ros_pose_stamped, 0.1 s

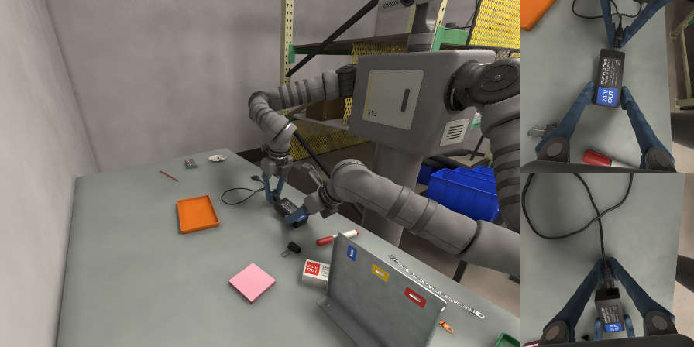R 437 -125 25, 2 -15 -99, -98 -18 0, 4. L 420 12 27, 11 -65 -75, -98 -18 1, 49. Camera 779 534 450, -37 -83 -41, -91 41 -1
right_pose: {position: {x: 0.4367, y: -0.1255, z: 0.0245}, orientation: {x: 0.767, y: -0.637, z: 0.058, w: 0.051}}
right_gripper: {position: 0.0041}
left_pose: {position: {x: 0.4198, y: 0.0122, z: 0.0269}, orientation: {x: 0.718, y: -0.600, z: 0.269, w: 0.228}}
left_gripper: {position: 0.0487}

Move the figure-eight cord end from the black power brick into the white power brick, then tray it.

right_pose: {position: {x: 0.4386, y: -0.1307, z: 0.0260}, orientation: {x: 0.767, y: -0.637, z: 0.058, w: 0.051}}
right_gripper: {position: 0.0000}
left_pose: {position: {x: 0.4198, y: 0.0123, z: 0.0260}, orientation: {x: 0.717, y: -0.600, z: 0.270, w: 0.228}}
left_gripper: {position: 0.0389}
